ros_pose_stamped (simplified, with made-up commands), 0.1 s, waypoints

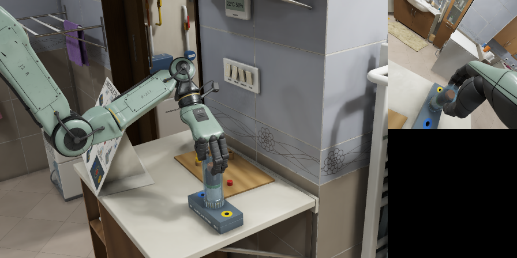R 563 -91 172, 1 0 -100, -10 -100 0, 49, tips 18 20 149, 31 88 150, 8 89 150, -14 52 68. Base. Camera 6 -1056 753, 43 81 -39, 87 -49 -7
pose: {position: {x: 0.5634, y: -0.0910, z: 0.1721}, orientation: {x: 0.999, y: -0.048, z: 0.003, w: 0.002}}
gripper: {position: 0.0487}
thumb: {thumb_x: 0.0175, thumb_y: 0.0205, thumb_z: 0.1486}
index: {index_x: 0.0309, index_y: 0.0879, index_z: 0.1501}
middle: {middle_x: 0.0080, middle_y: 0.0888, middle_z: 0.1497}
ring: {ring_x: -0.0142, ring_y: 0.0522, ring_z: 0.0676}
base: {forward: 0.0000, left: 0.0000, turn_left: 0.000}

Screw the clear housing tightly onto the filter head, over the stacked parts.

pose: {position: {x: 0.5637, y: -0.0910, z: 0.1719}, orientation: {x: 0.999, y: -0.046, z: -0.001, w: -0.001}}
gripper: {position: 0.0350}
thumb: {thumb_x: 0.0177, thumb_y: 0.0239, thumb_z: 0.1481}
index: {index_x: 0.0309, index_y: 0.0860, index_z: 0.1496}
middle: {middle_x: 0.0080, middle_y: 0.0877, middle_z: 0.1491}
ring: {ring_x: -0.0143, ring_y: 0.0523, ring_z: 0.0676}
base: {forward: 0.0008, left: 0.0000, turn_left: 0.000}
